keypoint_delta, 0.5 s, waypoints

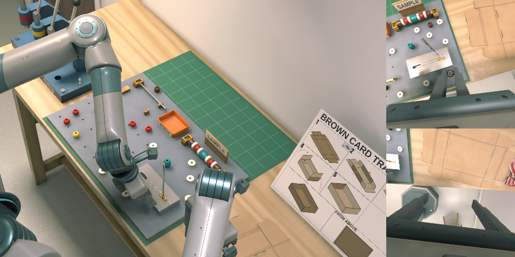R 96 1208 715, 0 100 0, 55 0 -84, 128. L -49 1371 984, 33 93 17, 47 0 -88, 19. Base. Camera 1480, 4 74 68, 100 -5 0

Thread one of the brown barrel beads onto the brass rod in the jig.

R500500500 L524390535492500518509500484 B500500500
